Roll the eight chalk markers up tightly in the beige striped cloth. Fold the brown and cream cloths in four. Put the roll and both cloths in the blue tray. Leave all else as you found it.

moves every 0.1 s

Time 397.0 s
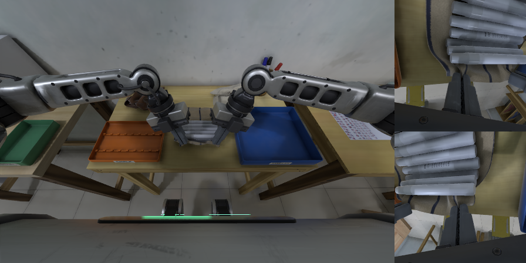C556 R514596304465590474593536499002e600545291 L488596304534590474593464500002e402542294 E500556

R500498502498499500500 L500498502497501500500
R500496504496499500500 L500496505495502500500
R500495506495498500500 L500495506495502500500
R500495506495498500500 L500495505495502500500
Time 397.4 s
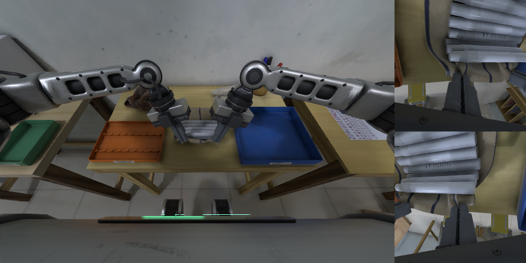C556 R514594305466589468593536499002e599545292 L488594306534588467593464500002e403542295 E500556

R500496505495498500500 L500496505495502500500
R499497505495498500500 L501497506495502500500
R500497506495498500500 L500497505495502500500
R500497506496499500500 L500497505496502500500
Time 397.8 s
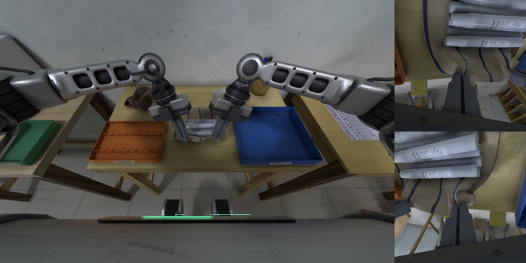C556 R514593308467586461593536499002e596545294 L488593308533586460593464500002e406542297 E500556

R500498505496499500500 L500498505496502500500
R500498505496498500500 L500498506496501500500
R500499505496498500500 L500499505496501500500
R500499505496498500500 L500499505496502500500
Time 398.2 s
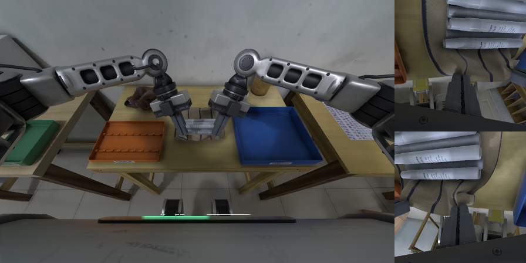C556 R514592310468583455593536499002e593545296 L488592310531583454593464500002e409543299 E500556

R500499505495499500500 L500499505495502500500
R500499505496499500500 L500499505496502500500
R500500503498499500500 L501500503498501500500
R500500501 L500500501
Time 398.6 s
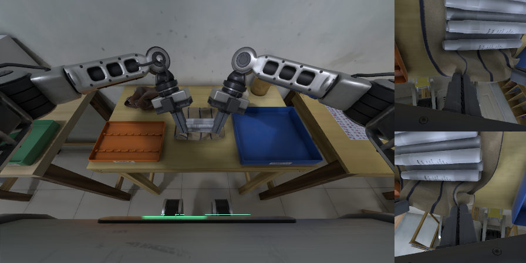C556 R514592312469581450593536499002e591546297 L489592312531581450593464499002e412543300 E500556

hold
hold
hold
hold
R500498500 L500498500
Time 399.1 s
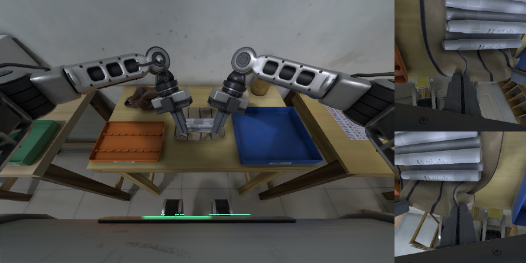C556 R514592312469581451593536499002e591546297 L489592312530581450593464499002e412543300 E500556

R500496500 L500496500
R500494500 L500495499
R500494499 L500495499
R500495499 L500495500
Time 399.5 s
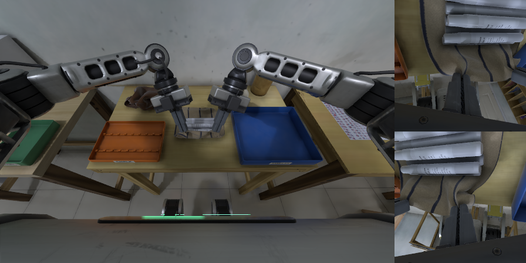C556 R514589311469581451593536499002e591545297 L489590312530581450593464499002e411542300 E500556

R500495499 L500494500
R500495500 L500494499
R500495500 L500495499
hold
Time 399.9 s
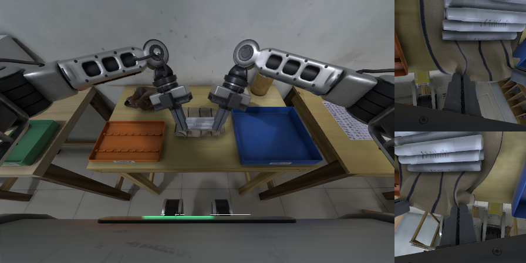C556 R514587311469581451593536499002e591544297 L489587312531581450593464499002e411541300 E500556

hold
hold
hold
hold
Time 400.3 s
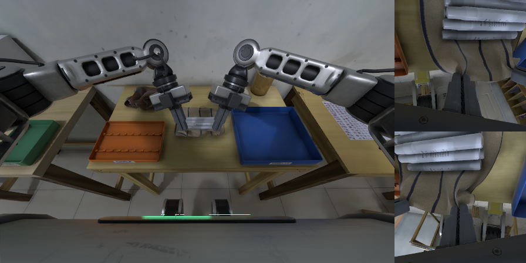C556 R514587311469581451593536499002e591544298 L489587312531581450593464499002e411541300 E500556

hold
hold
hold
R500502498502501500500 L500502498502499500500
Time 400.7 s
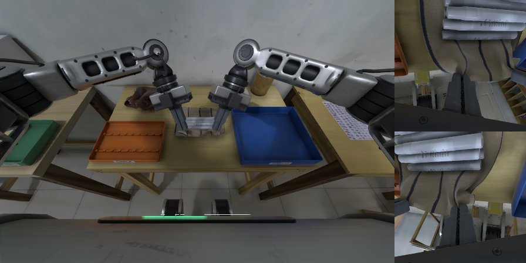C556 R514587311469581451593536499002e591544298 L489587312531581450593464499002e411541300 E500556

R500505496504502500500 L500504496504498500500
R500507495506502500500e509498495 L500506495506498500500
R500507494506502500500 L500508495506498500500
R500507494506502500500 L500508494506498500500
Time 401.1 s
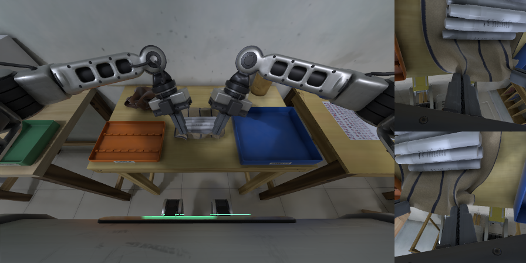C556 R514590309467585459593536499002e594544296 L488590309532585458593465500002e408541299 E500556

R500508494506502500500 L500508493506497500500
R500509493507503500500 L500508493507497500500
R500509492508503500500 L499509492508497500500
R500509491508503500500 L500509491508497500500
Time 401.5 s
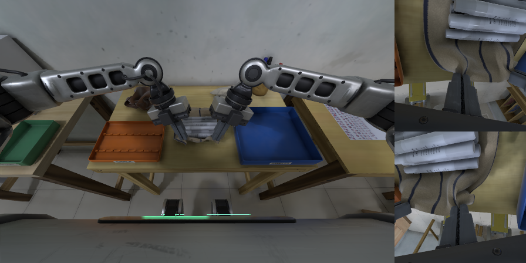C556 R514594306466589470593536500002e598545293 L488594306533589469594465500002e404542296 E500556

R500510490508504500500 L500510490508497500500
R500511490509504500500 L500511490509497500500
R501510490509503500500 L500511491509496500500e491499494
R500509491507503500500 L500510491507497500500
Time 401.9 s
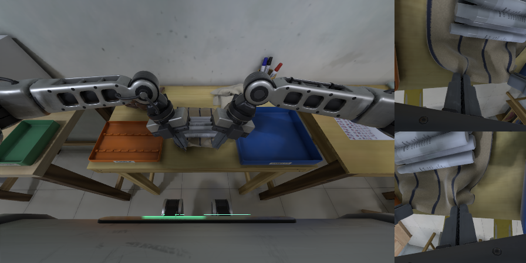C556 R514598302465592483593536499002e602546289 L488599302535592482594465500002e400542293 E500556

R500509492506502500500 L500509492506498500500
R500510492506502500500 L499509492506498500500
R500509492506502500500 L500508493506498499500
R500508493506502500500 L500508493506498500500
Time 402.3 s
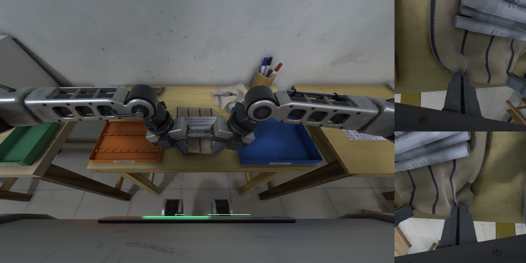C556 R514602299464593491593536499002e604548287 L488602299535593490593464500002e398544292 E500556

R500508494505502500500 L500508493505498500500
R500507495504502500500 L500507493504498500500
R500506495503501500500 L500507493503499500500
R500506496502501500500 L500506494502499500500
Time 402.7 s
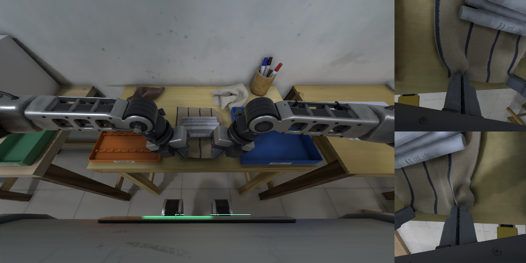C556 R514605296464593498593536499002e605549285 L488606296535593498593465500002e398546290 E500556

R500506496502501500500 L500505494502499500500
L500503496
hold
hold
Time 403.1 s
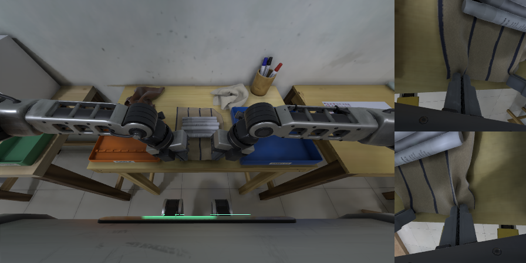C556 R514606295464593500593536499002e605550284 L488607294535593499593465500002e397547290 E500556

R500500500500500500522 L500500500500500500522
hold
hold
hold
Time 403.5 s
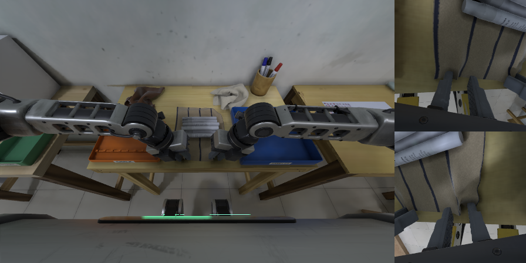C556 R514606295464593500593536499024e605550284 L488607294535593499593465500024e397547290 E500556

hold
hold
hold
hold
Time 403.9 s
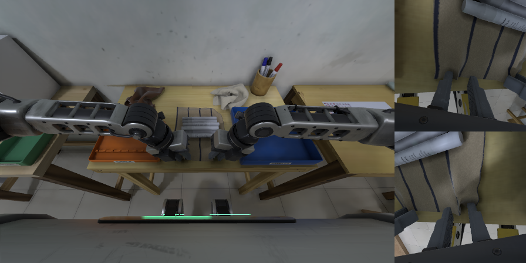C556 R514606295464593500593536499024e605550284 L488607294535593499593465500024e397547290 E500556

hold
R501492501500500500514 L499493501500500500508
R502485502e502489503 L497485503
R503483504 L496482505
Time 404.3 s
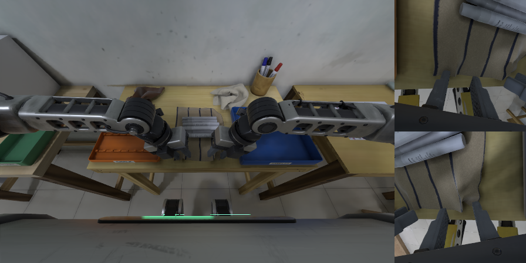C556 R515602296464593500593536499038e606548285 L488602295535593499593465500032e397545290 E500556

R503485505 L496484507
R503486511500500497500 L495487512
R504488518500500495500 L493488519
R504489528500500494500 L491489529e496488500
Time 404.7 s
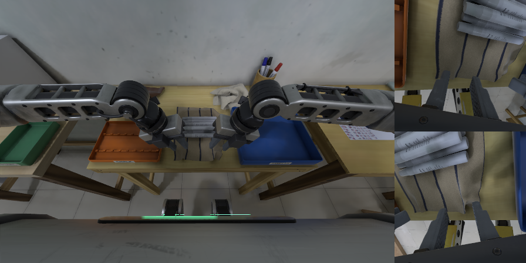C556 R516597302469595500595531499038e605544287 L485597302535593499593465500032e395541289 E500556

R505490536500500493500 L491490536e498487502
R505491541500500493500 L491491542
R505492543500500494500 L491492544
R504494542500500494500 L492494542
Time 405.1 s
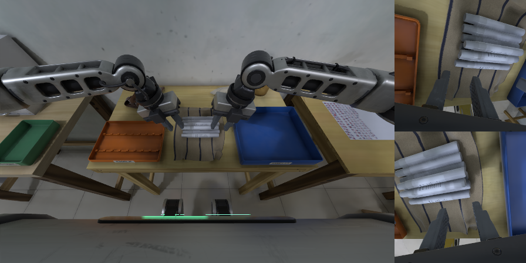C556 R518593319478597500597522499038e599540293 L481593320536593499593464500032e395537291 E500556

R503497539500500493500 L495496540
R501500535501500493500 L497500536
R501503531501500494500e480494513 L498502533
R500506528501500494500e482494511 L498505531
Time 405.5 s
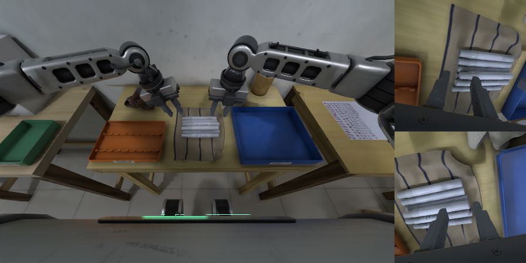C556 R519593334487599500599513499038e591538299 L480593335536593499593464500032e400537294 E500556

R500509528500500494500 L498507530501500501500
R500513527500500494500 L499510529
R500515525501500495500 L499512528
R499518524501500495500 L499514527
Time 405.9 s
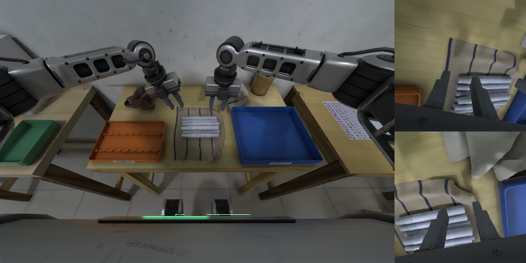C556 R519599345495600500600505499038e582538303 L479597347535594499594465499032e407539298 E500556

R499519522500500494500 L500515525500500501500
R499513513 L500510515
L500504505
hold
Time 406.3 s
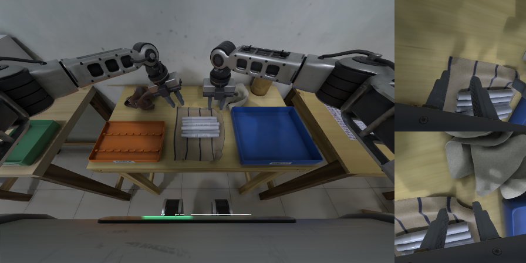C556 R519603349500600499600500499038e575540305 L479601352534594499594466499032e412541301 E500556

hold
R498503503
R495507505
R495509504
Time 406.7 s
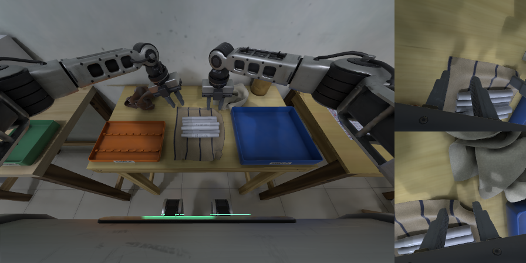C556 R518604351500600500600500499038e573540306 L479601353534594499594466499032e412541301 E500556

R496508503
R498507502
R500506501
R500506500
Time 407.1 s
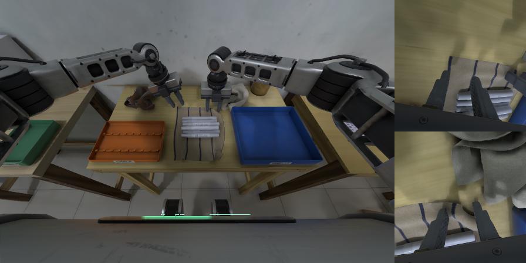C556 R517608351500600500600500499038e571542306 L479601353534594499594466499032e412541301 E500556

R500505500
R500503500
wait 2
R500501500500500500497
hold
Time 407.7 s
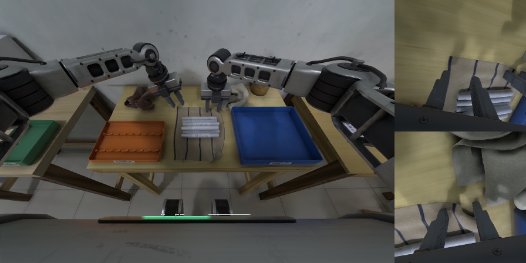C556 R517609352500600500600500499035e571543306 L479601353534594499594466499032e412541301 E500556

hold
R500501500500500500497
hold
R500501500500500499497
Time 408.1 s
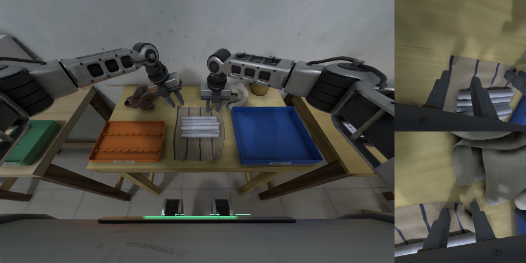C556 R516609352500600500600500500029e571543306 L479601353534594499594466499032e412541301 E500556

hold
R500501500500500500497
hold
R500501500500500500497
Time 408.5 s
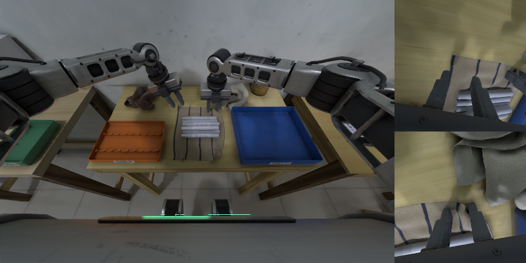C556 R516609352500600500600500500023e571543306 L479601353534594499594466499032e412541301 E500556

hold
R500501500500500500497
hold
R500501500500500500497
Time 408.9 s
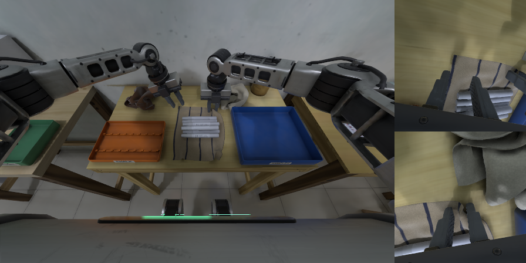C556 R516609352499600500600501500017e571543306 L479601353534594499594466499032e412541301 E500556

hold
R501501500500500499497
hold
R500501500500500500497
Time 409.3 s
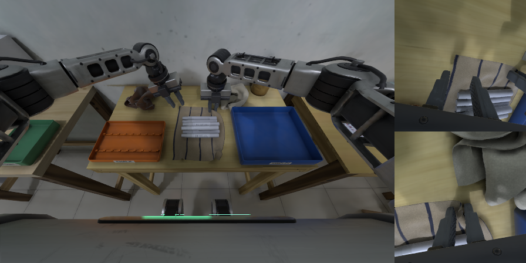C556 R516609352500600500600500500012e571543306 L479601353534594499594466499032e412541301 E500556

hold
R500501500500500500497
hold
hold
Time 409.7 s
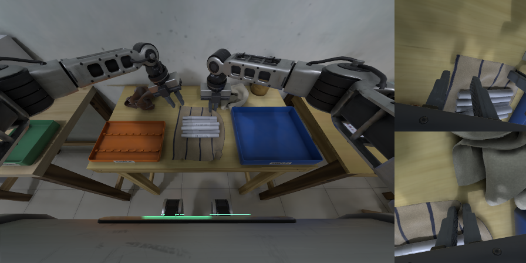C556 R516609352500600500600500500010e571543306 L479601353534594499594466499032e412541301 E500556

hold
hold
R499501500
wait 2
R498501500
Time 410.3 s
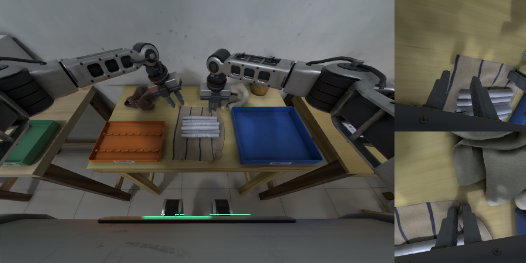C556 R516609352500600500600500499010e571543306 L479601353534594499594466499032e412541301 E500556

hold
hold
hold
R498501500
hold
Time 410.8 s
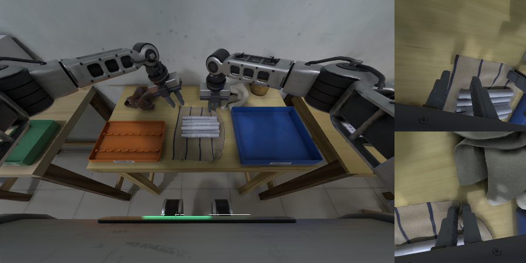C556 R516609352500600501600500500010e571543306 L479601353534594499594466499032e412541301 E500556

R498501499
R498501499
R498501500
hold
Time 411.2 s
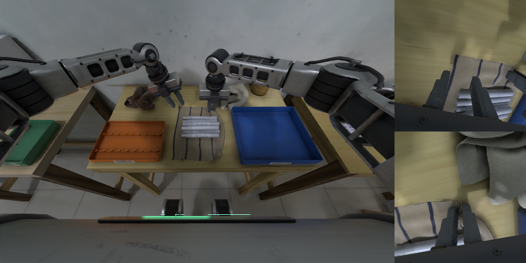C556 R515609352500600501600500500010e570543306 L479601353534594499594466499032e412541301 E500556

R498501500
hold
hold
R499501500
R498501500
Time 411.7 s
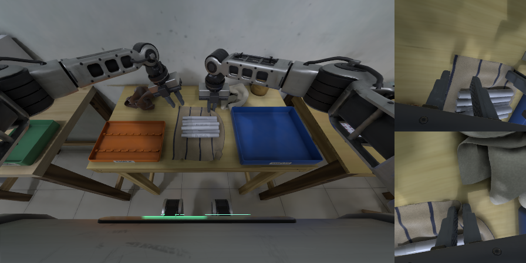C556 R515609352500600501600500500010e570543306 L479601353534594499594466499032e412541301 E500556

hold
hold
R499501500
hold
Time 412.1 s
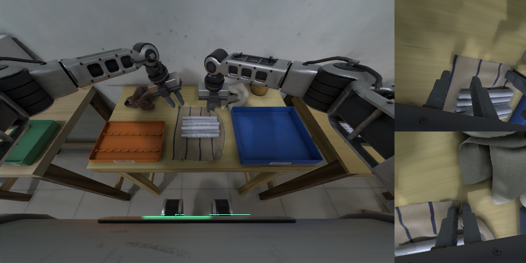C556 R514609352500600501600500500010e570543306 L479601353534594499594466499032e412541301 E500556

hold
hold
hold
hold
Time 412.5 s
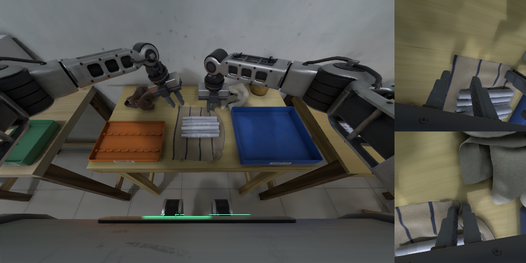C556 R514609352500600501600500500010e570543306 L479601353534594499594466499032e412541301 E500556

hold
hold
hold
hold
